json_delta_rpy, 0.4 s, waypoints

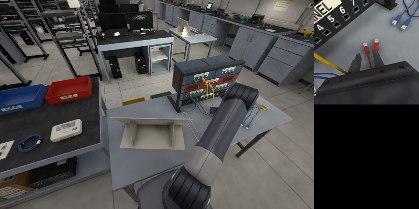R 476 -528 31, 63 -32 -71, -45 -89 1, 36. Base. Head -20 45. Camera 17 124 753, 66 -24 -71, -34 -94 0

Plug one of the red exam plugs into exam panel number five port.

{"arm": {"position": {"x": 15.1, "y": -8.7, "z": 9.7}, "grip": 0.23}}
